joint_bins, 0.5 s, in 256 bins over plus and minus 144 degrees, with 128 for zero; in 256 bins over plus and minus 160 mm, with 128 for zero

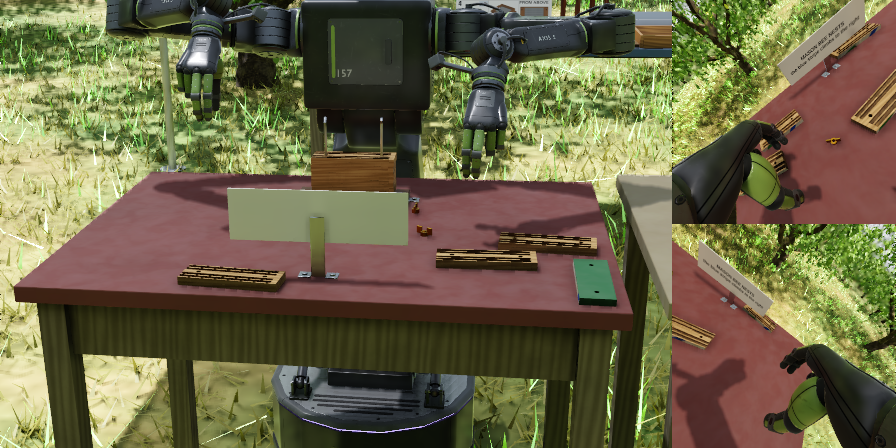R joints 114 72 -94 130 76 -80 59, 417 -262 218, 0 0 -100, 100 0 0, 69, tips 15 5 125, 24 89 126, 6 89 126, -10 40 66, -21 39 60. L joints 100 68 -99 125 64 -67 61, 453 245 129, -2 -3 -100, -100 5 2, 69, tips 15 -4 124, 24 -89 125, 7 -89 125, -10 -40 66, -21 -39 60. Torso joints 354. Base. Camera 2212 276 616, -93 -15 -32, -16 99 -2

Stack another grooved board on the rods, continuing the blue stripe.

128 128 128 128 128 128 128 185 128 128 128 128 128 128 128 128 128 128 128 128 128 128 128 123 130 126 110 133 142 108 186 128 128 128 128 128 128 128 128 128 128 128 128 128 128 128 128 128 128 128
